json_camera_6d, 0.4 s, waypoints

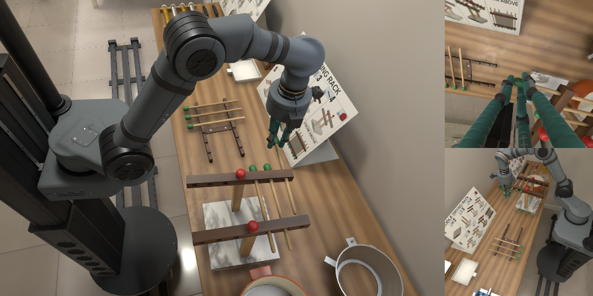R 153 -20 840, -3 57 82, 92 34 -20, 23. Base. Camera 900, 3 -58 -82
{"arm": {"position": [0.153, -0.020, 0.840], "rotation": [0.388, -0.749, 0.537, 0.921, 0.337, -0.196], "gripper": 0.023}, "base": [0.000, 0.000, 0.000]}

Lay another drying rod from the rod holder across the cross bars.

{"arm": {"position": [0.154, -0.014, 0.839], "rotation": [0.376, -0.739, 0.559, 0.926, 0.322, -0.196], "gripper": 0.000}, "base": [0.000, 0.000, 0.000]}
